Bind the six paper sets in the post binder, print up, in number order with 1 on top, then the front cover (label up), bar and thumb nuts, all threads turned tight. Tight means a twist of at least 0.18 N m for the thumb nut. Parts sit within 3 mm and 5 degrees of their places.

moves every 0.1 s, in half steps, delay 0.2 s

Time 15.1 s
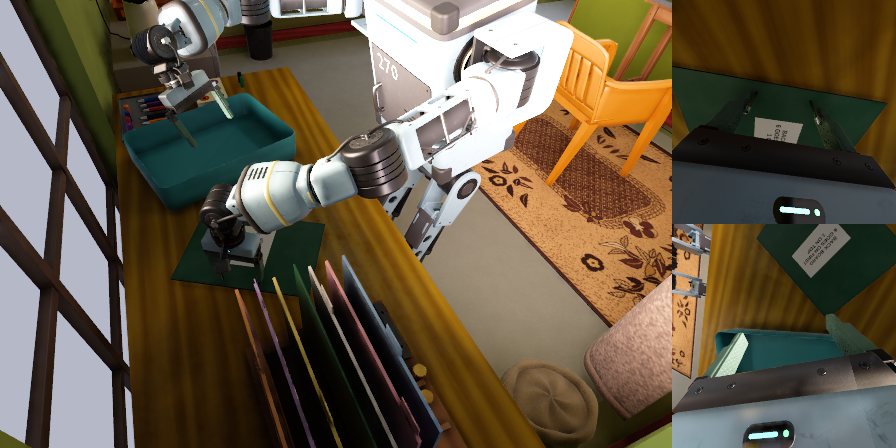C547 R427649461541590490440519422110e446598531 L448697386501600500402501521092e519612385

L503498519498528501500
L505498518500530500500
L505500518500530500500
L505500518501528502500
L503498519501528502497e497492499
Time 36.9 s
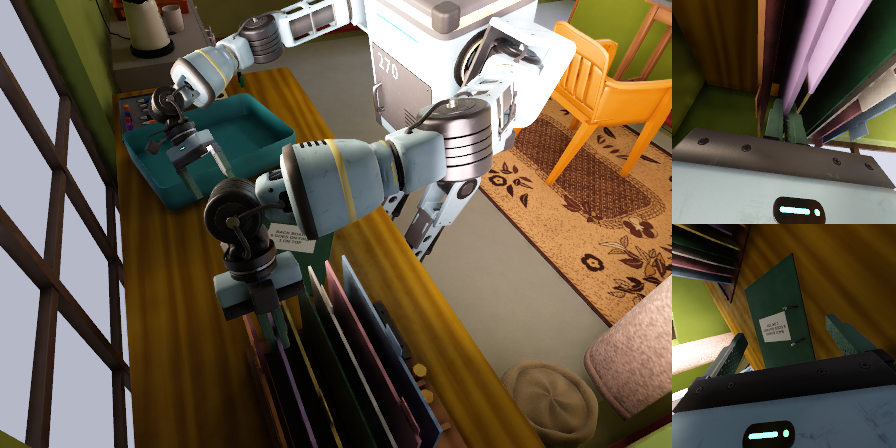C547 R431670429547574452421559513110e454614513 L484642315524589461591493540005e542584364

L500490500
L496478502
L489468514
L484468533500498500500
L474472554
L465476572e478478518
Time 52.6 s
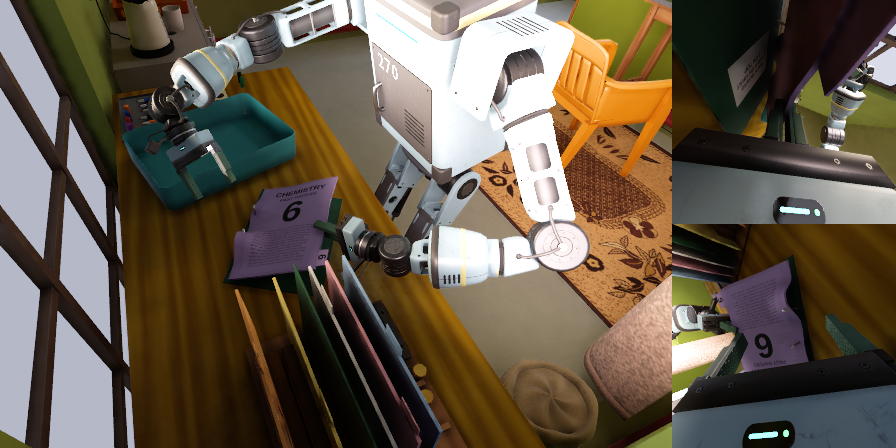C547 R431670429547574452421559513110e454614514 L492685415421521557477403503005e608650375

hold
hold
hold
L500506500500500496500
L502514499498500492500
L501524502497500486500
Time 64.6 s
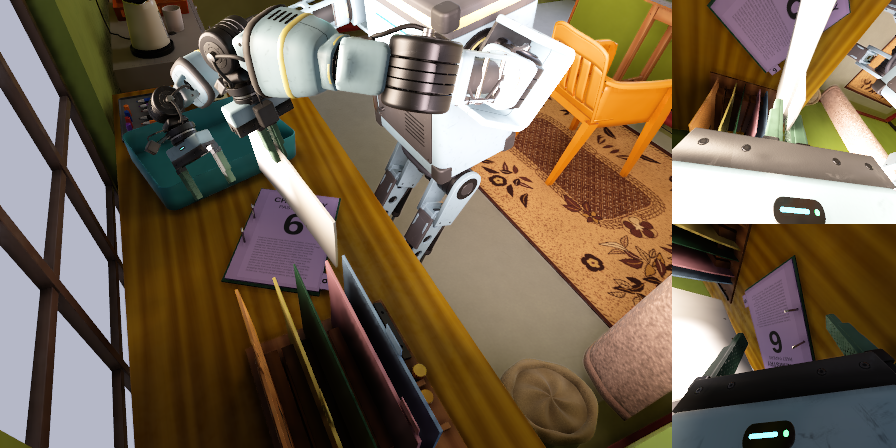C547 R431669429547574452420559513110e454614513 L477624403531595495578478559005e529568378

L526472502531478499500
L526474502530478500500
L526474502530480500500
L525470500531480499500
L525470500531478499500
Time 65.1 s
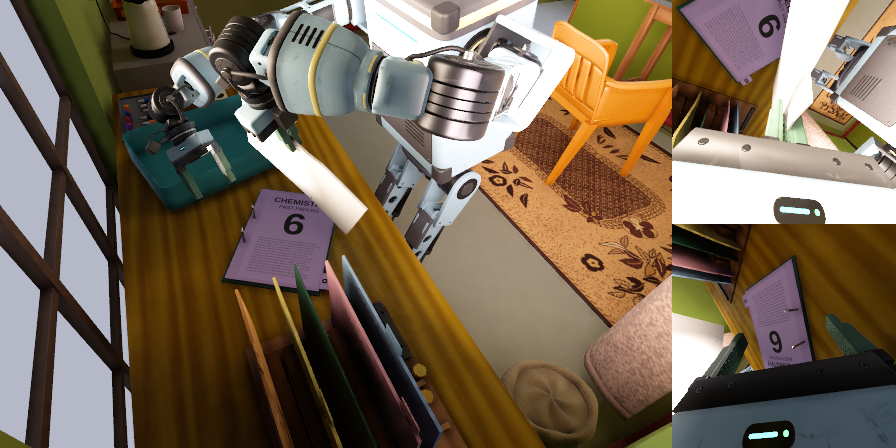C547 R431670429547574452421559513110e454614514 L484617404528592529565460565005e541570368

L525472500531478499500
L525470500531478499500
L523470501531478499500
L523470501531478499500
L522470500531478499500
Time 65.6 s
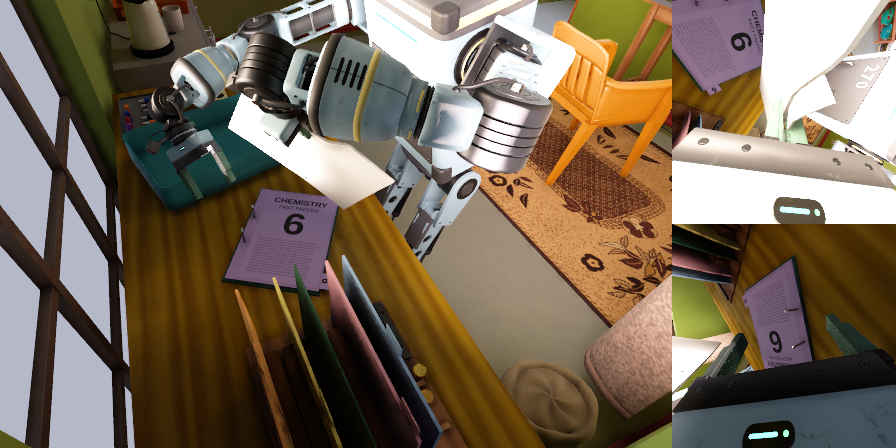C547 R431670429547574452421559513110e454614514 L490609405518579559552441562005e554576360

L521468498530478500500
L521468498530480500500
L524468499531480499500
L523468497531478499500
L523466497531478499500
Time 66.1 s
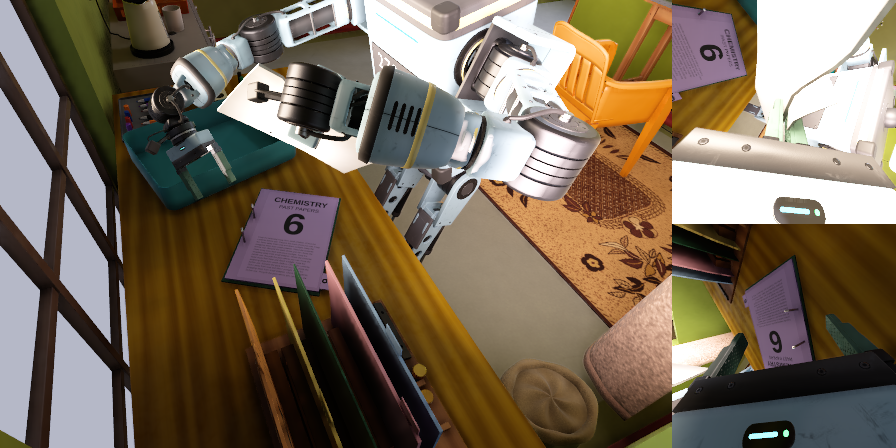C547 R431670429547574452421559513110e454614514 L496601405503559581541425553005e568581354

L523468497531478499500
L521468496531480499500e554534495
L518472495528482501500e546548497
L516476496525484500500e538556498
L516476496523484501500e534556500
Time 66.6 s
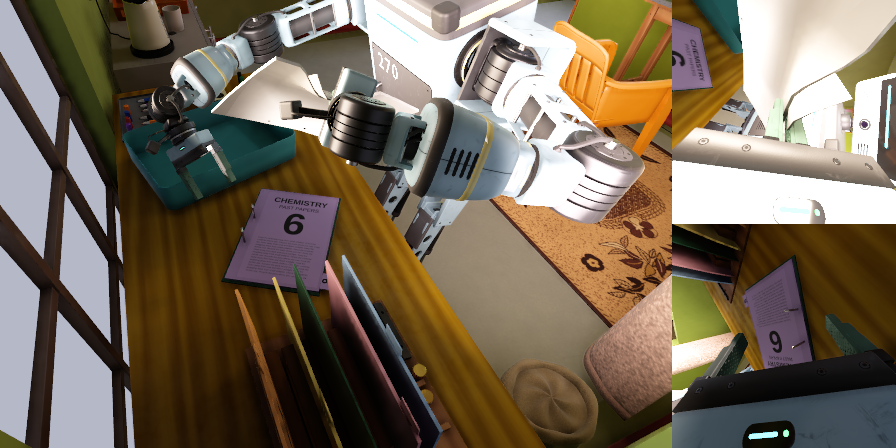C547 R431670429547574452420559513110e454614514 L502592404485533593531412536005e584589351

L515478494521486501500e533552503
L513478495519488501500e530548505
L513478495519488501500e526544507
L513482495521486501500e527548509
L513480495521486501500e528546510
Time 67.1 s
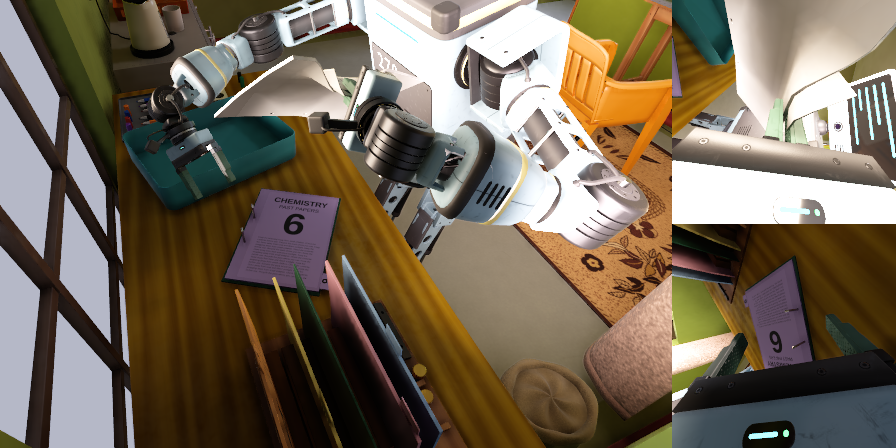C547 R431669429547574452420559513110e454614514 L506586403471515595528407523005e594603352

L513482495521486501500e527544513
L507496496520484499500e532540515
L500514500520482499500e536540517
L489544508516480496500e527556522
L477568516511480492500e515576528
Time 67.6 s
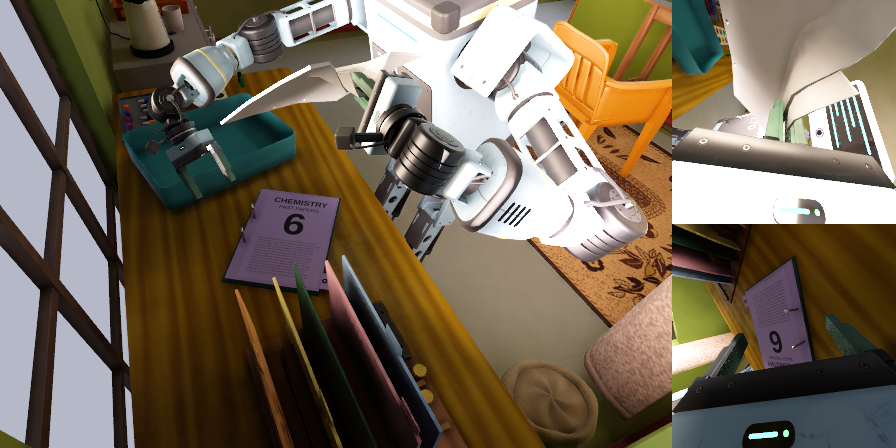C547 R431669429547574452420559513110e454614514 L509584402458498591525404510005e602614355

L469588518509482491500e502592535
L464598521506482490500e497596542
L462602522506482490500e497588547
L463596524506482490500e504560538
L475568517503488492500e507530521
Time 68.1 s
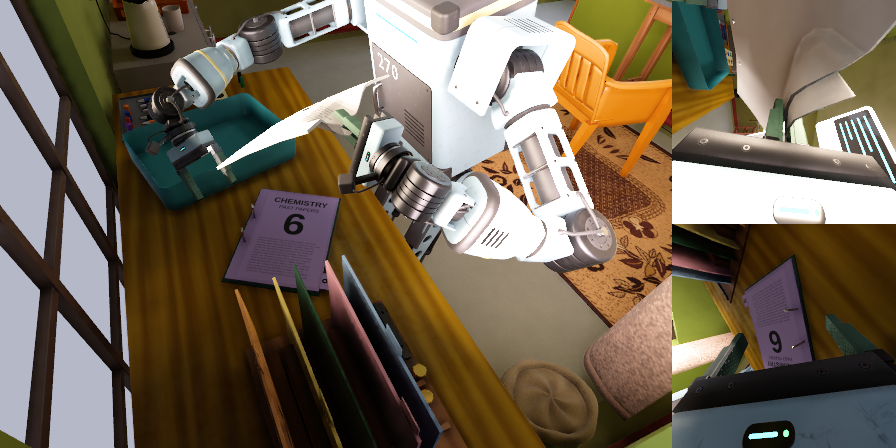C547 R431670429547574453421559513110e454615514 L501605407441494580517402505005e606635363

hold
L500502500
L500500500500500500500
hold
L500502500
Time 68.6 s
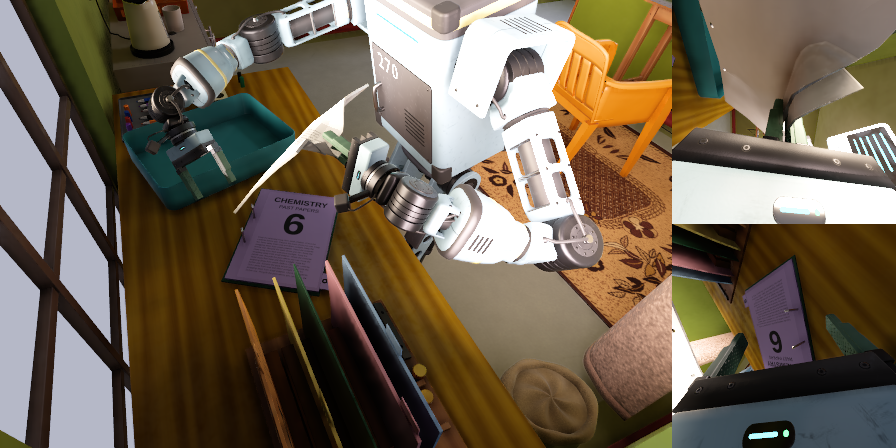C547 R431670429547574452420559513110e454614513 L497616410435495576512401504005e606643368

L488534506503494496500
L471576517505484493500
L463598524506480490500
L463602524504482491500
L463598519504484491500
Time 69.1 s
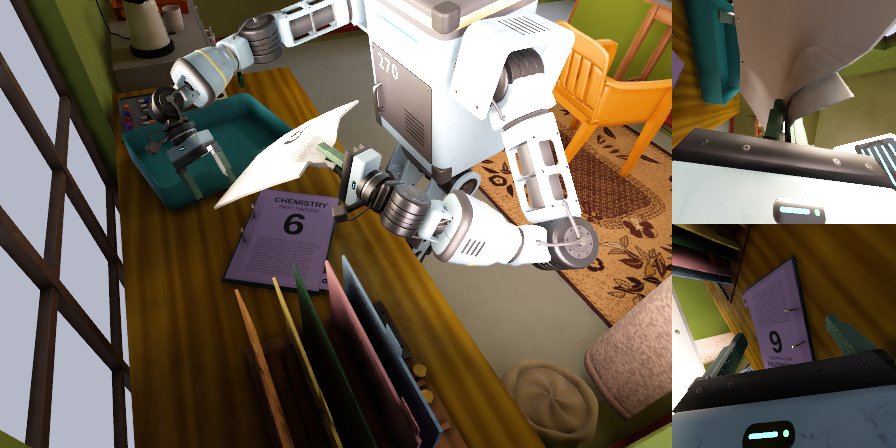C547 R431670429547574453421559513110e454614513 L493627412429496570509400503005e607646371

L463590519504484491500e488530524
L467574515503488492500e485524519
L472556512502492495500
L480536508
L486520503
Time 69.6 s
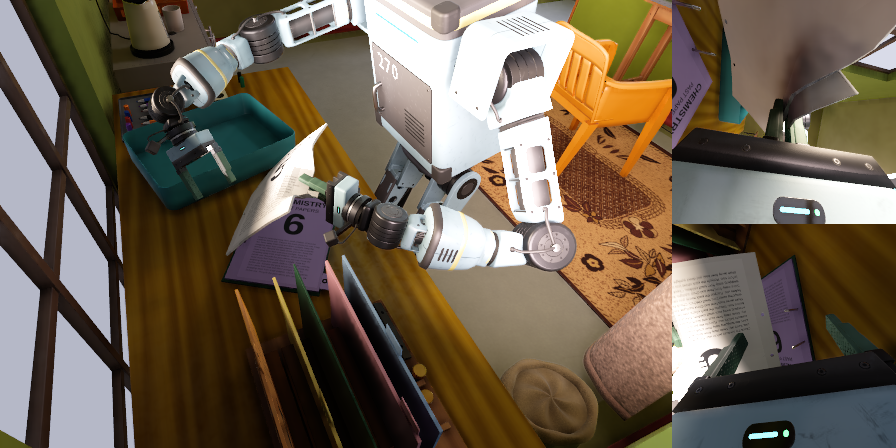C547 R431670429547574452420559513110e454614514 L483651417420500560501400501005e605655379

hold
hold
L500498500
hold
hold
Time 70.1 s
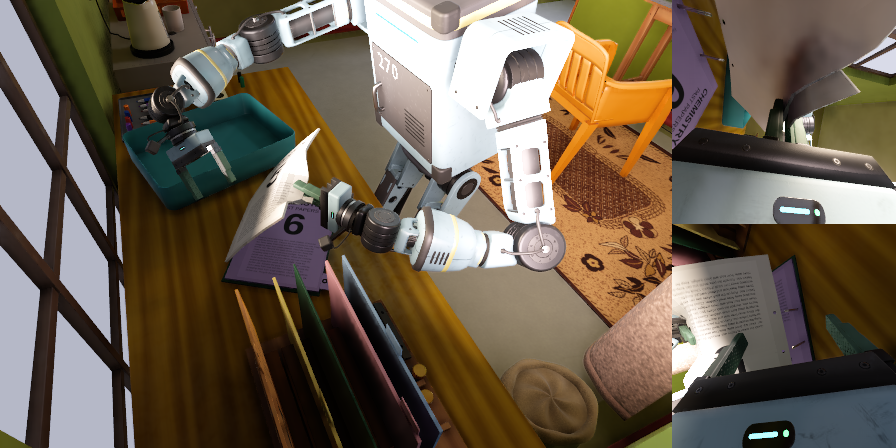C547 R431670429547574452420559513110e454614514 L481655418419500559500400500005e602659382

L496496502
L490494503
L481500503500498500500
L475508504
L479518504
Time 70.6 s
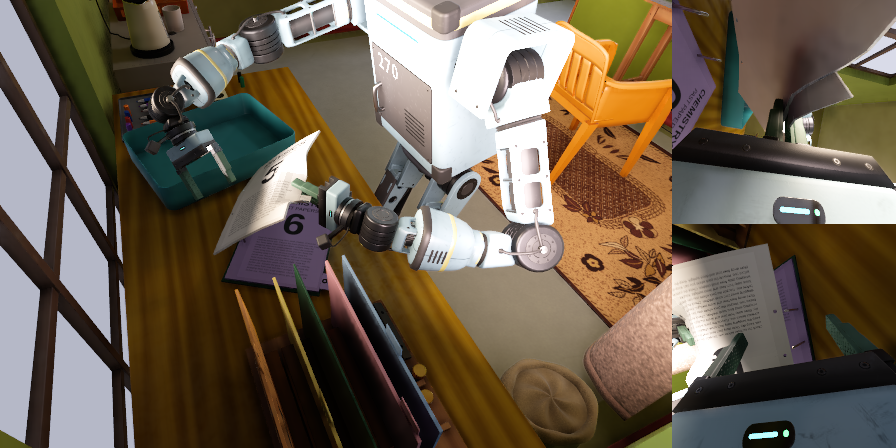C547 R431670429547574452420559513110e454614513 L479654418419500559500400500005e601658381

L493524504
L506524499
L516522496
L523522497
L523522497
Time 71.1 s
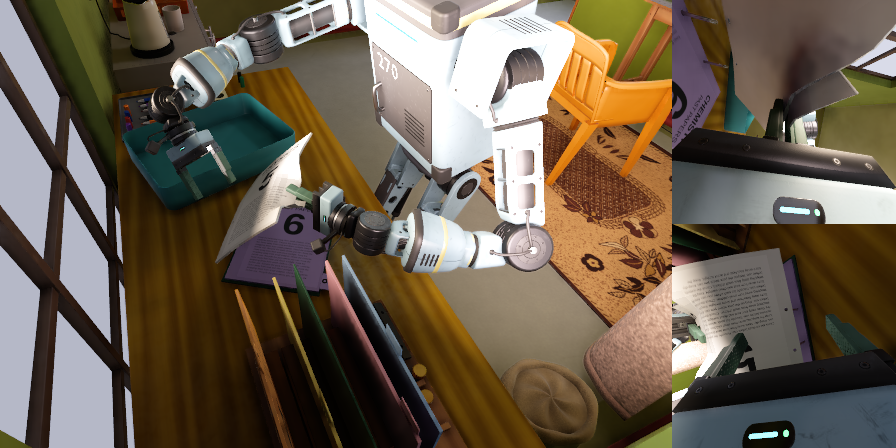C547 R431670429547574452421559513110e454614513 L477659419419500558500400500005e598661384

L523524497
L522526495
L522528495
L521528496
L521528498
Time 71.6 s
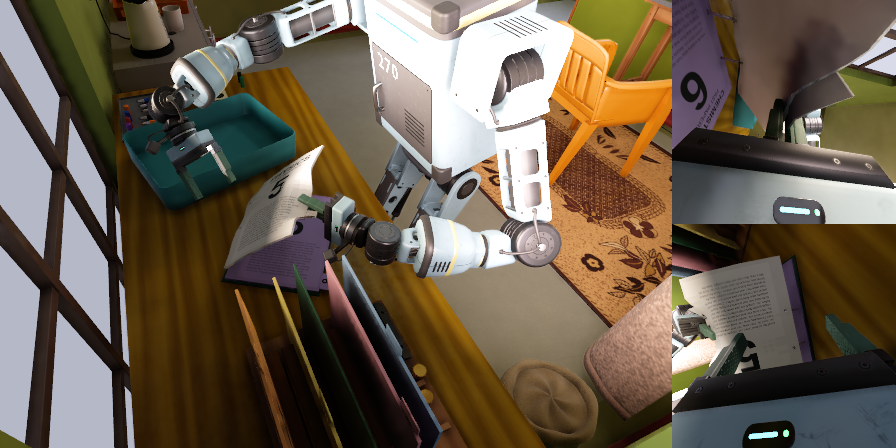C547 R431670429547574452421559513110e454614514 L483666418419500558500400500005e605663389

L519526497
L514520497
L510514497
hold
L503502501500498500500
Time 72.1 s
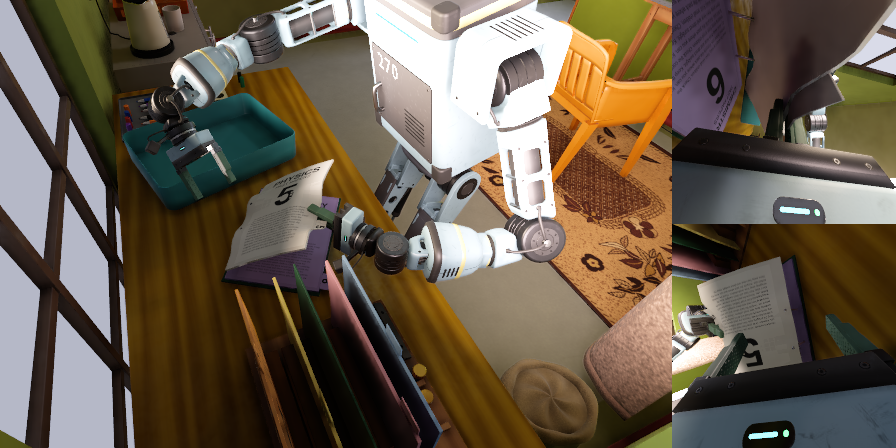C547 R431670429547574452421559513110e454614514 L488672417419500559500400500005e609665393

hold
hold
hold
L500502500
L502504499
L502510499e501498497
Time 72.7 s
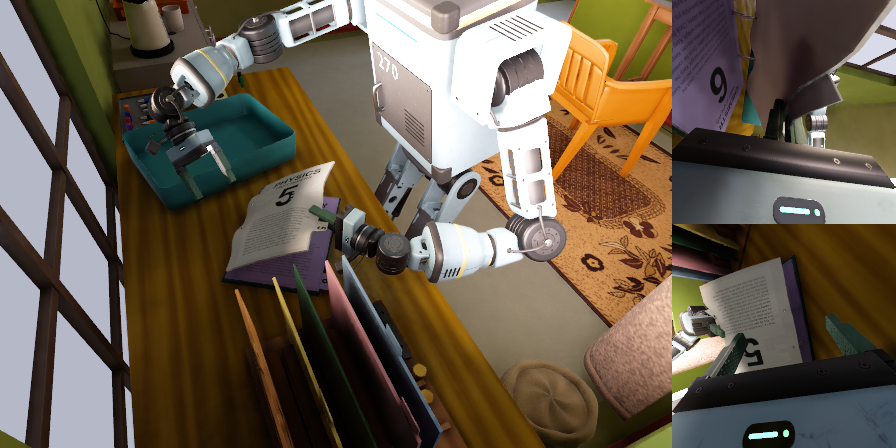C547 R431670429547574452421559513110e454614514 L489673417419500558500400500005e610665394

L500514500e499500498
L502518499498500496500e501500502
L502520499499500494500e502498499
L504524500499498489500
L504530500499498485500
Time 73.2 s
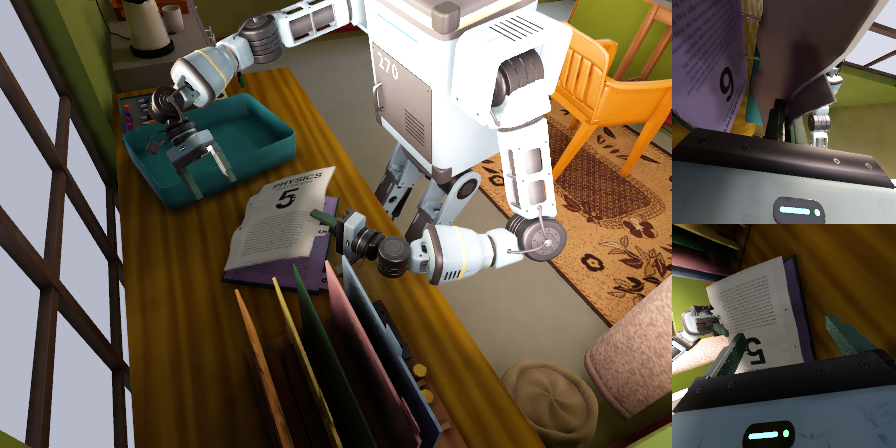C547 R431670429547574452420559513110e454614513 L489676417419501558499400500005e610665394

L506530499496500479500
L506532499496500475500
L504536500496500471500
L504540500494502467500
L504540500494502467500
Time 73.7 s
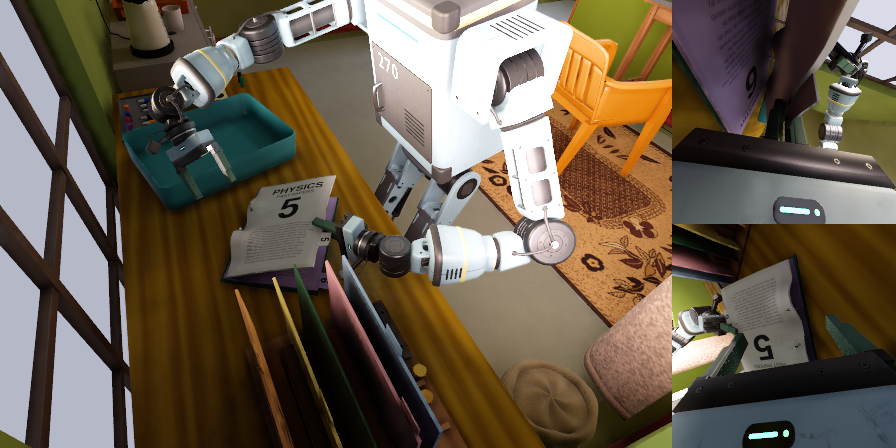C547 R431670429547574452421559513110e454614513 L491685417420518557480402503005e611660388

L504536500497500468500
L503528501498500474500
L503518501497502481500
hold
L503502501
